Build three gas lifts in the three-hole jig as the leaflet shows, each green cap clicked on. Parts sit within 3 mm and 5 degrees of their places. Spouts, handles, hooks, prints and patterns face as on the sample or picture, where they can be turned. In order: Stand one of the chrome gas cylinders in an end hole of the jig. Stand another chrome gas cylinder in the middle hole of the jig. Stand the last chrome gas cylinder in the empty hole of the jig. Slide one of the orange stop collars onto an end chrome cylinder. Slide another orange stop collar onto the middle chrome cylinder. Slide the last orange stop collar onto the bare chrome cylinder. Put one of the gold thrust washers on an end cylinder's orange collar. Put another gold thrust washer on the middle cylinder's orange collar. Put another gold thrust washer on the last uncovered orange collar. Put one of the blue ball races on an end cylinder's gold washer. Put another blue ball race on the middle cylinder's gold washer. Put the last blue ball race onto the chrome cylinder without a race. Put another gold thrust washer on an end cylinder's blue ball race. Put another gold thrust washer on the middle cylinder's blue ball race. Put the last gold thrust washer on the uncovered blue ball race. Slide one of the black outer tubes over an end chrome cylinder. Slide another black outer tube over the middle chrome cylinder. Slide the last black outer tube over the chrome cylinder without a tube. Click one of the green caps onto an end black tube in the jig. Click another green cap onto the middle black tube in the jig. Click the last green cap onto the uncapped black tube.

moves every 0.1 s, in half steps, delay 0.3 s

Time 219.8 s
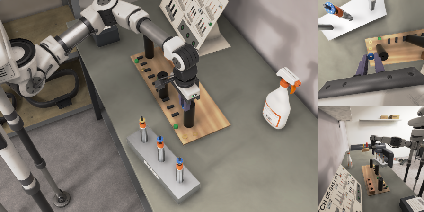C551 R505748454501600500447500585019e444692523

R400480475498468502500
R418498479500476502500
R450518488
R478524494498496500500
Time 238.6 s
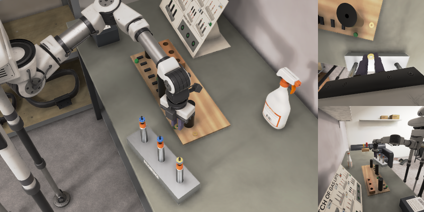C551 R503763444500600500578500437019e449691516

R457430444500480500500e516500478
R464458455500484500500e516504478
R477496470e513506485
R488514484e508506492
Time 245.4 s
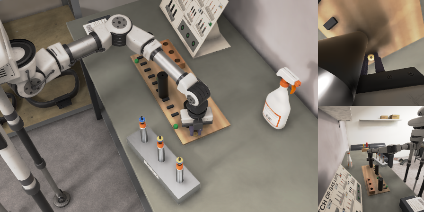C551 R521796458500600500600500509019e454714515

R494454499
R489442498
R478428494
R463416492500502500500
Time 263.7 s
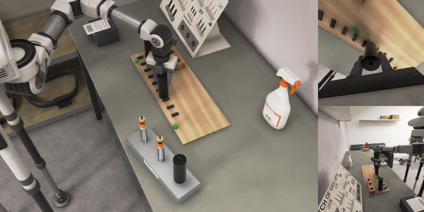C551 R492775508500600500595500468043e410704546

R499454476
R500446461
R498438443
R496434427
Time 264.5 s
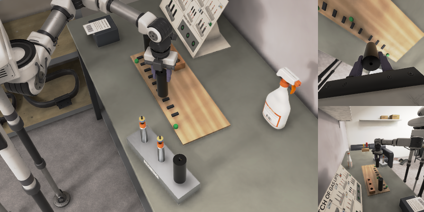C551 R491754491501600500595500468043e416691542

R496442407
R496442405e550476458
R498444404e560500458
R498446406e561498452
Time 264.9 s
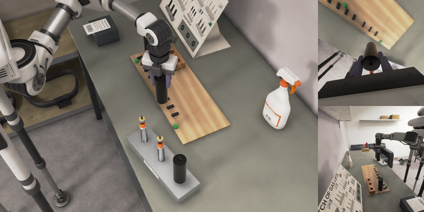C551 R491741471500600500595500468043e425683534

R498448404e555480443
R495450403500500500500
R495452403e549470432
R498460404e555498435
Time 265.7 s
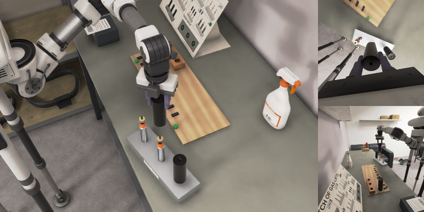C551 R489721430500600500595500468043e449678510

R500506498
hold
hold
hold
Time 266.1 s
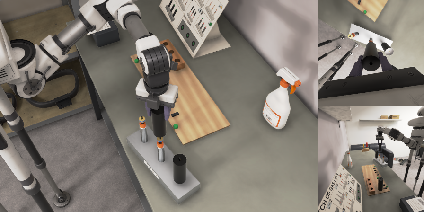C551 R489724425500600500595500468043e451679507

R500514500
R498532500
R498548500
R500556500
R500560500
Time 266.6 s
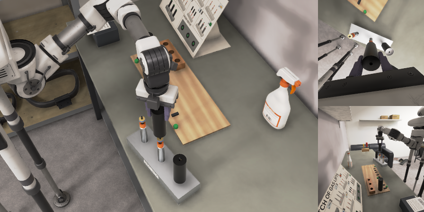C551 R489726425500600500595500468043e451681507

R498560500
R498558500
R500556500
R500558500
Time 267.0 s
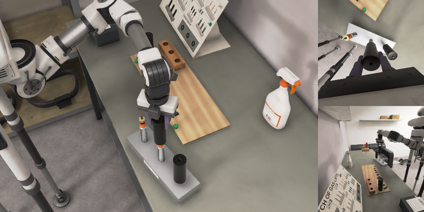C551 R489737425500600500595500468043e452684508

R500556500
R498550500
R498540500
R500530500
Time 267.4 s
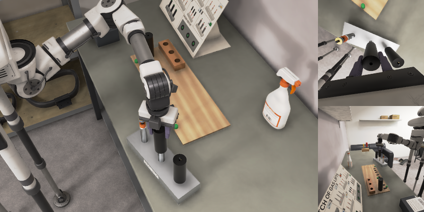C551 R489752425500600500595500468043e454691509

R500522498
R500518500
R500512500
R500506500
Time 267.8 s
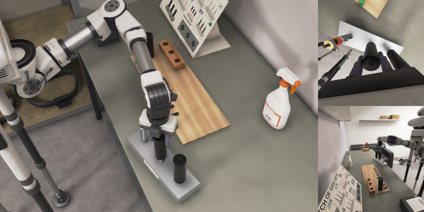C551 R489760425500600500595500468043e455694509

hold
hold
R500502500500500500515
hold
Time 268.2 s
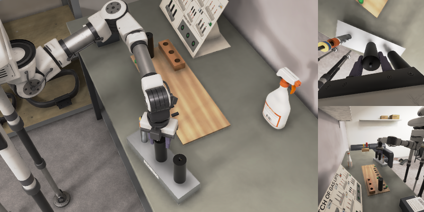C551 R489763425500600500595500468043e455695509

hold
hold
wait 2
R500490500
R500472500
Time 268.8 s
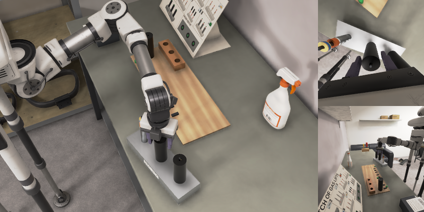C551 R489763425500600500595500468058e455695509

R499450504
R499432513
R497434535
R494450567
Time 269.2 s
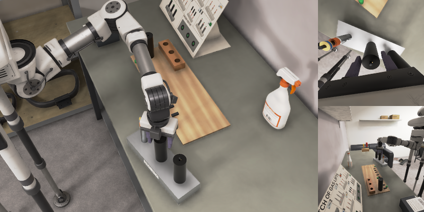C551 R489759425500600500595500468058e454692510

R492468594
R490482606e434504574
R491492608e432514572
R491498608
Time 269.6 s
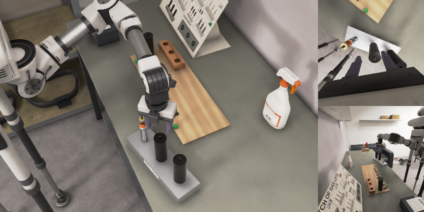C551 R488747436500600500595500468058e445687519

R491500610
R489504611
R489506609
R491506608
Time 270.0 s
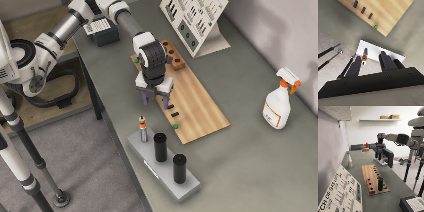C551 R486745456500600500595500468058e434690531

R491506610e428522538
R491508610
R491510608
R491508608
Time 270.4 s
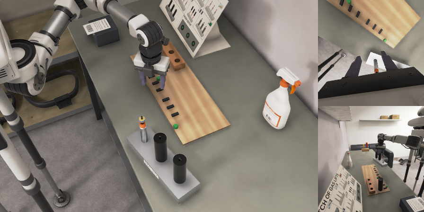C551 R484746483500600500595500468058e413694543

R491508610
R491510608
R491512608
R491512610e461518509
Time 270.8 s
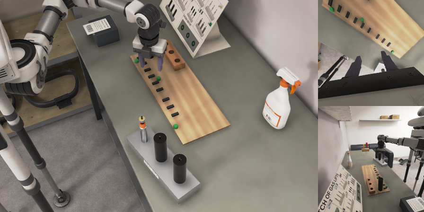C551 R482748504500600500595500468058e402697547

R491512610e467520507
R491514608
R491516608
R491518608
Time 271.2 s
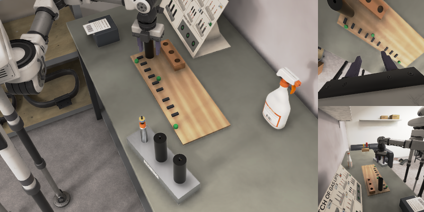C551 R480750527500600500595500468058e392700550

R492524604
R493530600
R495534579
R496534548
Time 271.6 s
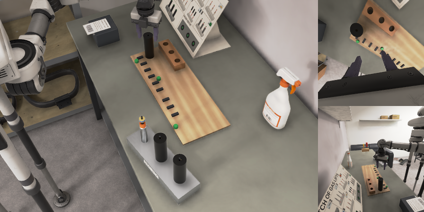C551 R477754554500600500595500468058e387704551

R498528521
hold
R502502500500500500500
hold
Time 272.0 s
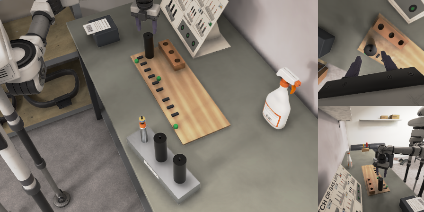C551 R476761568500600500595500468058e387708551

hold
hold
R502514500
R504530501
R504548501
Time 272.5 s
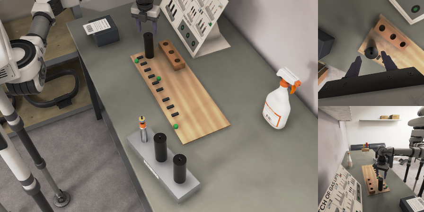C551 R476762568500600500595500468058e387708551

R502556500
R500546500
R500528500
R500512500
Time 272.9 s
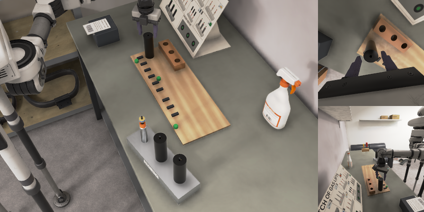C551 R477769568500600500595500468058e388712552

R500504500
hold
hold
R500500500500500500460
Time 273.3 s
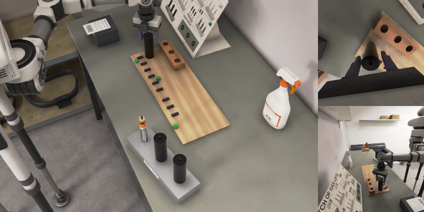C551 R477775568500600500595500468058e388714552

R500500500500500500460
R500500500500500500460
hold
R500500500500500500460
R500500500500500500490
R502496498500500500490
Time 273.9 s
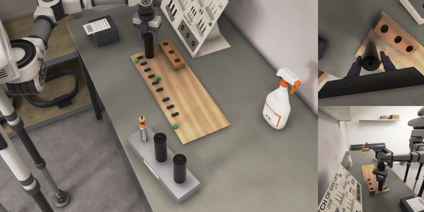C551 R477775568500600500595500468042e387714552

R501482494500500500490
R499462488
R498444464
R497434437
R496434417
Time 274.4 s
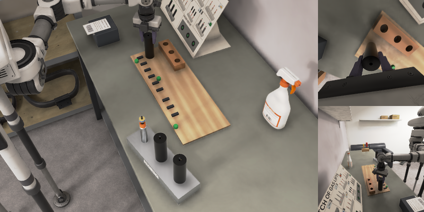C551 R477774568500600500595500468042e387713552

R496438409
R497444402
R497448400
R497450400
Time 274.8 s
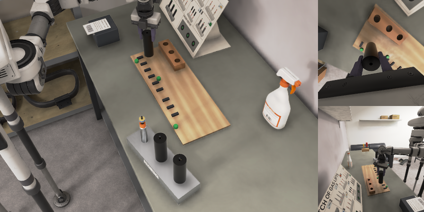C551 R476760553500600500595500468042e385705551

R496452398
R498454396e525474493
R498454396e531474491
R498456398e535474490
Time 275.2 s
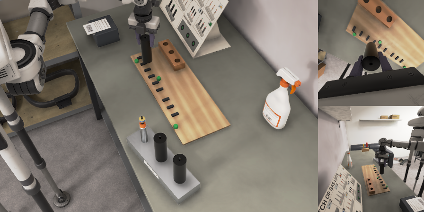C551 R476749532500600500595500468042e388698550

R498456398
R498458396
R498460396500500500500
R498460396
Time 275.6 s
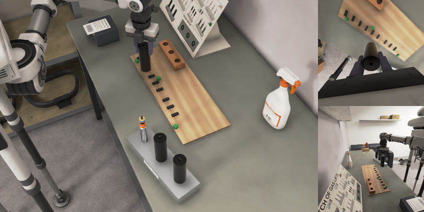C551 R475740510500600500595500468042e395692548

R498460396
R498462396
R498464396
R497464394e573484461
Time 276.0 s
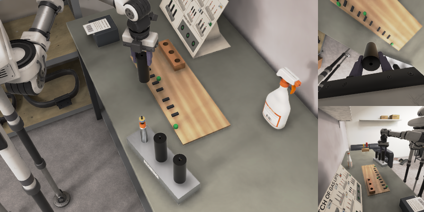C551 R475731488500600500595500468042e406683543

R497468394e583498457
R498476396500500500500e575488451
R498486404e562478448
R497502431e552502466
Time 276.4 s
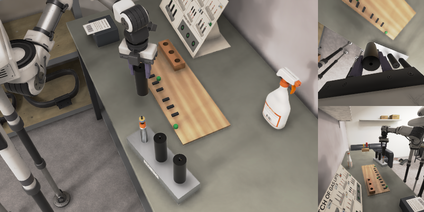C551 R474724465500600500595500468042e421678534

R498516462e542528485
R499516486e524528497
hold
hold
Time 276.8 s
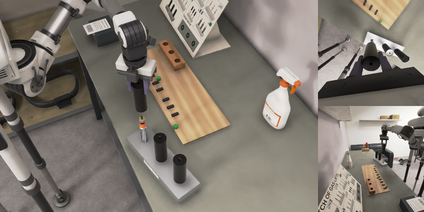C551 R474722448500600500595500468042e430676527

hold
hold
R502514502e503498505
R502532502
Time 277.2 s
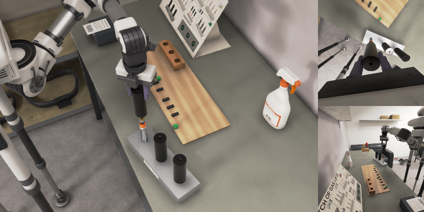C551 R474724446500600500595500468042e434680526

R500548500
R498558502
R500558502
R498558500
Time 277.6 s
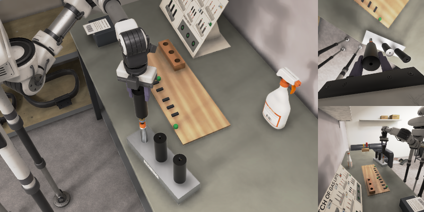C551 R474727447500600500595500468042e434680527

R498558498
R500556500
R500556500e509532504
R500556500
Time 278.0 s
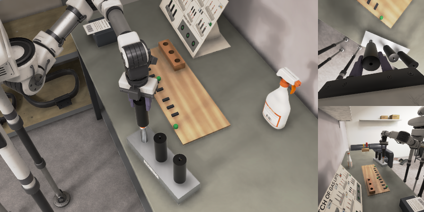C551 R474740447500600500595500468042e435685529

R500550500
R498540500
R498530500
R500522500
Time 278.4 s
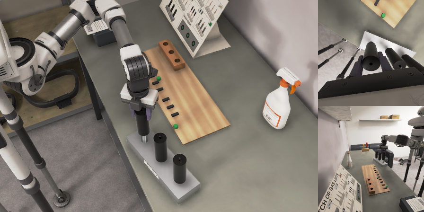C551 R474753447500600500595500468042e437692529

R500516500
R500512500
R500506500
hold
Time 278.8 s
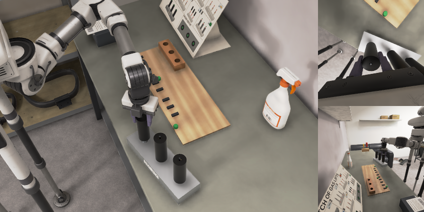C551 R474761447500600500595500468042e438695530

hold
R500502500500500500513
hold
hold
hold
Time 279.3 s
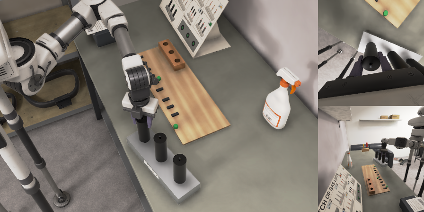C551 R474762447500600500595500468042e438696530

hold
hold
R500490500
R500472500
R501448504
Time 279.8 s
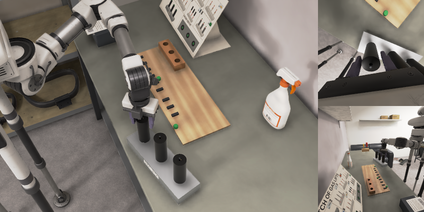C551 R474763447500600500595500468055e438696530

R504428507
R511438522
R525472548
R543512564e475524526
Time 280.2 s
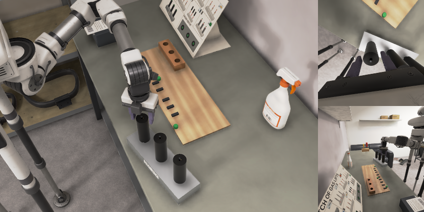C551 R474753447500600500595500468055e436691530

R560544567
R570562556
R575572543
R571582527
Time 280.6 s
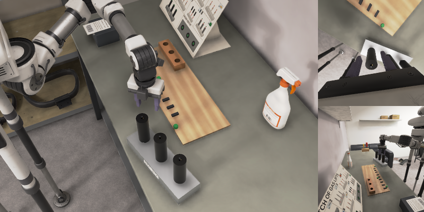C551 R481751458500600500595500468055e432691533

R565592515
R553598507
R537602502
R522592497
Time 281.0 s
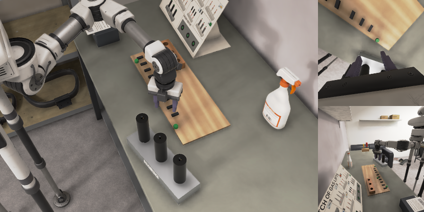C551 R496767466499600500595501468055e434700534

R510568498
R504540499
R500518500
hold
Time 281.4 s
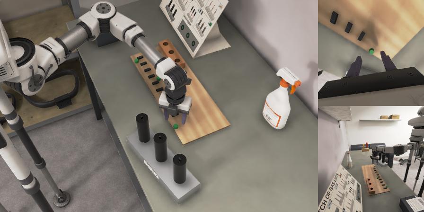C551 R503789467499600500595501468055e441713530

hold
hold
hold
R502510498500500500475
R502520498
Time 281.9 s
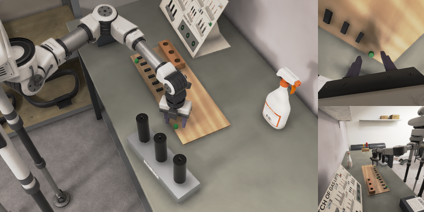C551 R503791467500600500595500468055e441714530

R500522500
R500516500
R500510500
hold
hold
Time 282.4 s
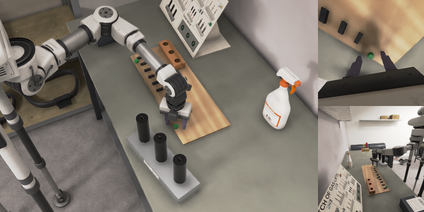C551 R503795467500600500595500468041e441716529

hold
hold
hold
R500500500500500500470
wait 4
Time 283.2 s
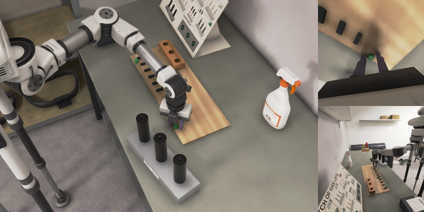C551 R503795467500600500595500468030e441716529

hold
R500490498
R499472496
R499446488e502480500
R502424471
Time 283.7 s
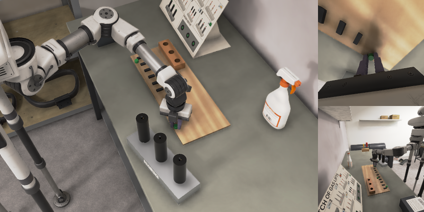C551 R503795467500600500595500468018e441716529

R502410453
R500410436
R500414426
R501418422
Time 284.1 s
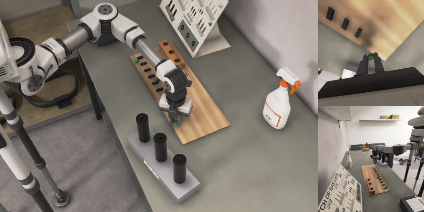C551 R503780460500600500595500468018e443709527

R503422418
R502426416
R501430412
R501432412
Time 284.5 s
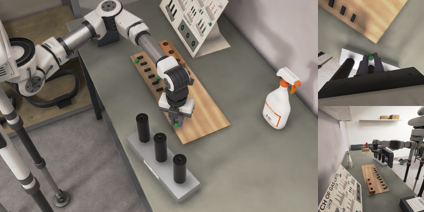C551 R504764446500600500595500468018e449702521

R503434409
R502436407
R502448407
R503464409500500498500e527488425
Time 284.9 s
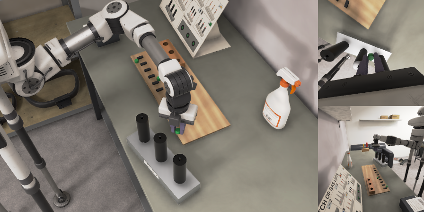C551 R504747425500600500595500468018e459692503

R501490428
R499518459
R501526485
R502516498
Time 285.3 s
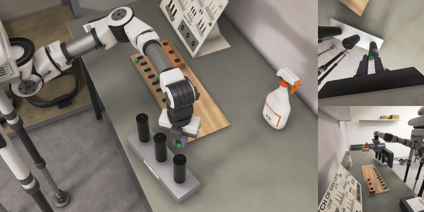C551 R504739408500600500595500468018e463689491

hold
hold
hold
hold
